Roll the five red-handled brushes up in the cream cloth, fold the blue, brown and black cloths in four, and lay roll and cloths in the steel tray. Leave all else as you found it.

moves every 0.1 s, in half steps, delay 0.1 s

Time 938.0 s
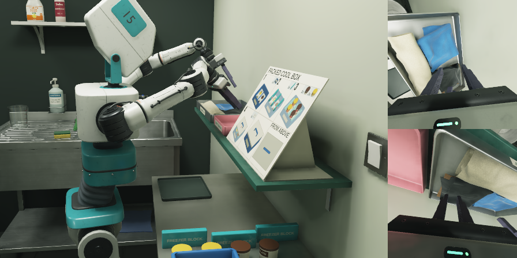C514 R554574660566571522464504593027e500538572 L547560697556582488583445510060e440533706

R502510502507516505500
R504512499
R504514499
R504516501
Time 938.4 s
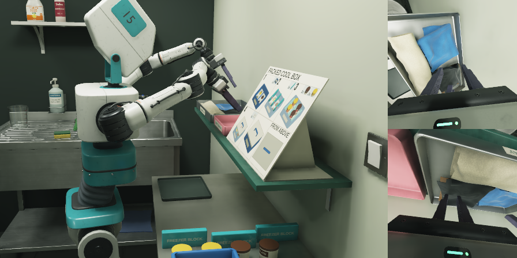C514 R554576661566573518477497597027e498539575 L547560697556582488583445510060e440533706

R502516502
R502512500
hold
hold
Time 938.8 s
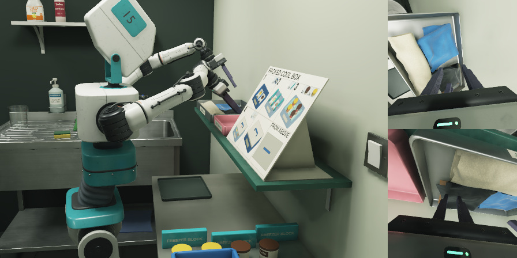C514 R555579661566573518477497597027e499541575 L547560697556582488583445510060e440533706

hold
R500504500
R500506500
R502508500
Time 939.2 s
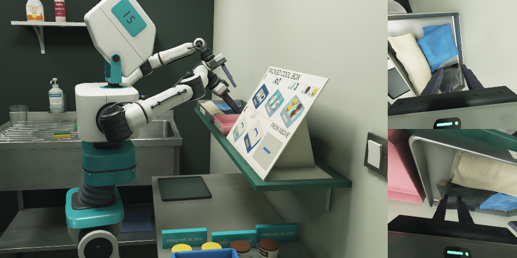C514 R555580661566573518477497597027e499541575 L547560697556582488583445510060e440533706

R502508500
R500508498
R500508498
hold
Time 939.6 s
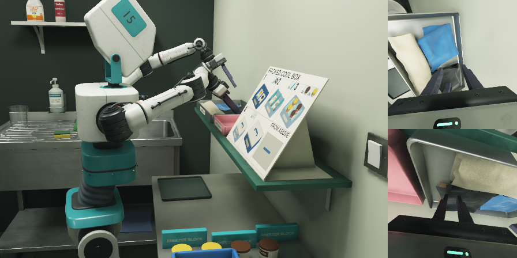C514 R555582660566573518477497597027e500541574 L547560697556582488583445510060e440533706

hold
R498500500500500500493
hold
R500500500500500500493
hold
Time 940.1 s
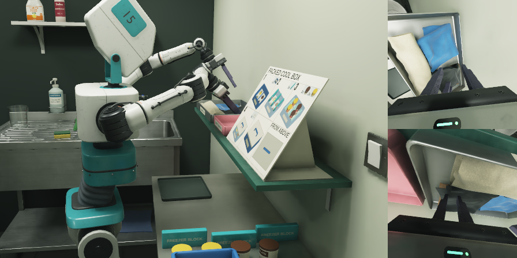C514 R555582660566573518477497597026e500542574 L547560697556582488583445510060e440533706

R500500500500500500493
hold
hold
hold
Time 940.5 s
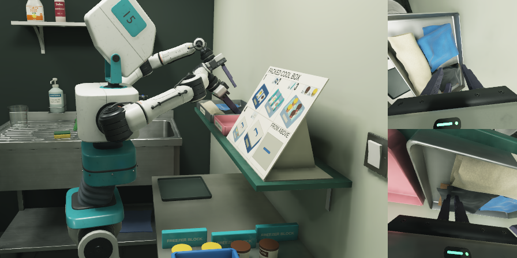C514 R555582660566573518477497597013e500542574 L547560697556582488583445510060e440533706

R502500500500500500495
hold
R500502498
hold
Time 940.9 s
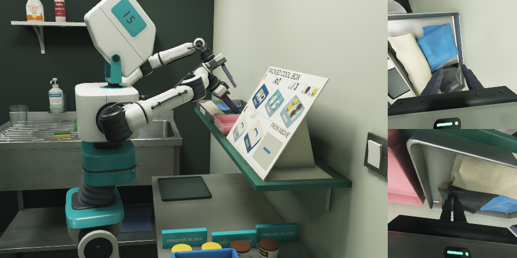C514 R555582660566573518477497597007e500542574 L547560697556582488583445510060e440533706

hold
hold
R500500500500500500495
hold
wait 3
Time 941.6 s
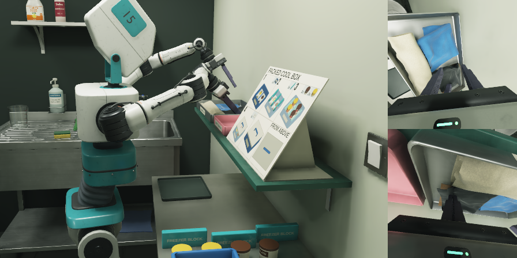C514 R555582660566573518477497597002e501542574 L547560697556582488583445510060e440533706

hold
R502500500
R502498498
R502494498
R502492498
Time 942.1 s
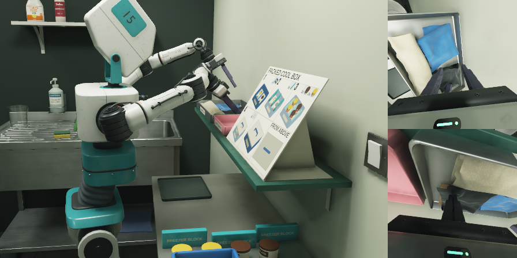C514 R555582660566573518477497597002e501541574 L547560697556582488583445510060e440533706

hold
hold
hold
R504498497
R503498493
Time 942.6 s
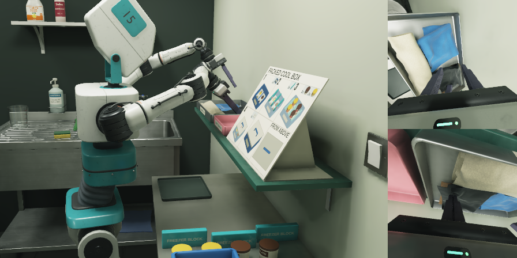C514 R555581660566573518477497597002e500541573 L547560697556582488583445510060e440533706

R504500489
R504500489
R506500489
R506500489
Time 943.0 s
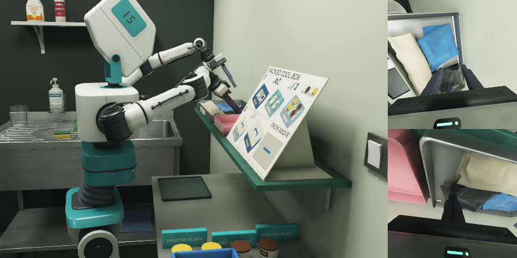C514 R556580657566573518477497597002e502541571 L547560697556582488583445510060e440533706

R505500487
R504500489
R502498491
R503498493
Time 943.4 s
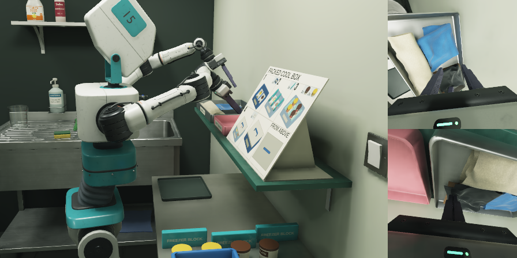C514 R557580655566573518477497597002e503540569 L547560697556582488583445510060e440533706

hold
hold
hold
R496502501
R492504500
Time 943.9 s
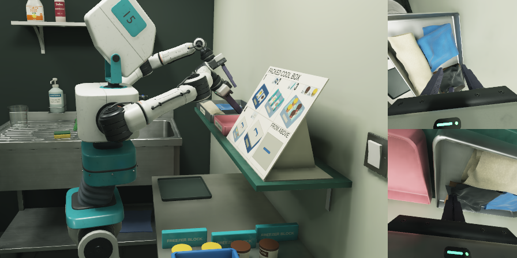C514 R557580654566573518477497597002e504540568 L547560697556582488583445510060e440533706

R492504500
R492504500500500500512
hold
hold
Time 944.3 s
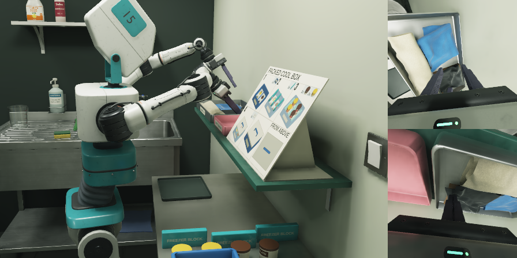C514 R556581654566573518477497597002e504540568 L547560697556582488583445510060e440533706

hold
hold
R500498498
hold
R499494496
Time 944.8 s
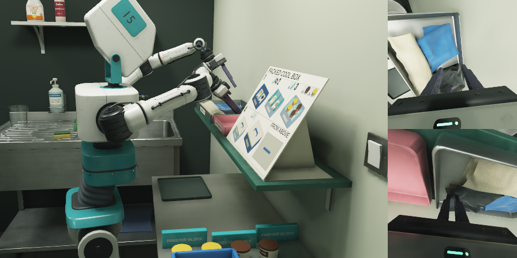C514 R556581654566573518477497597014e504540567 L547560697556582488583445510060e440533706

R499490496500500500503
R498484498
R494478501500500500504
R489468504
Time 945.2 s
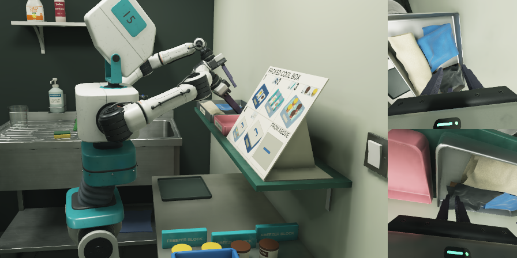C514 R555578653566573518477497597018e504539567 L547560697556582488583445510060e440533706

R485460505500500500518
R478452501498500500500
R470446494498500500517
R463440489498500500500
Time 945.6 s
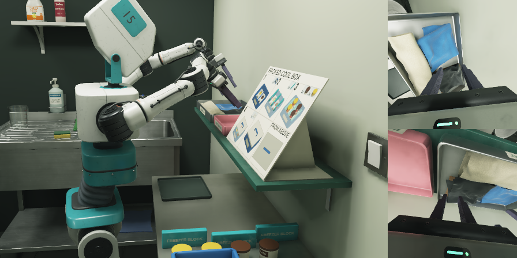C514 R550567654566573517477498597054e501533568 L547560697556582488583445511060e440533706

R456438487498500500517
R461444488
R469456490498502498500
R485476495
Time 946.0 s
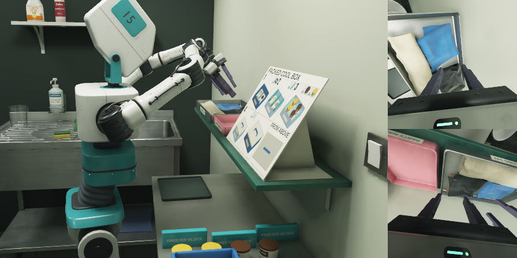C514 R543556651566573517477499597071e498528567 L547560697556582488583445510060e440533706

R494494499498500500500
hold
hold
R495498485500500502505 L484492503502500498507
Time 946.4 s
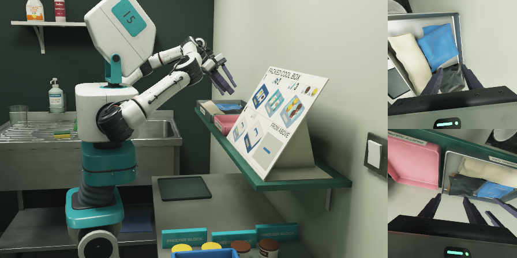C514 R541555651567573516477500597071e496526568 L547560697556582488583445510060e440533706

R485494468499498504510 L467482509501500496513
R478490454 L454474514501502494500
R474490444499498504515 L446472513503502493519
R473490440 L440470515503502493500
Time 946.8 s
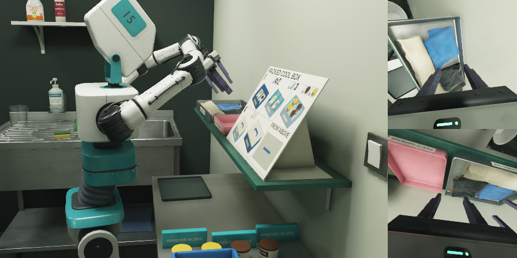C514 R537553642564575516475500597086e500524559 L538555699559580489581441509080e430533711

R472488436499500504504 L438466517501502494507
R472488434499500504500 L438466517501502494500
R472488436497498505505e502476440 L438468517501500494506e446504515
R474490442497498505500e490462441 L444470516501500494500
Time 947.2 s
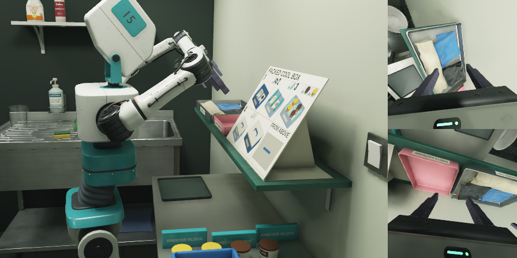C514 R532551629563576517475500597095e503522549 L526549702563577489578437508093e421535714

R477490448499500504505e487468448 L448472513501502496507
R481492457499500506500 L457478511503502495500
R487494468 L471484508503502493500
R492498483 L485492505
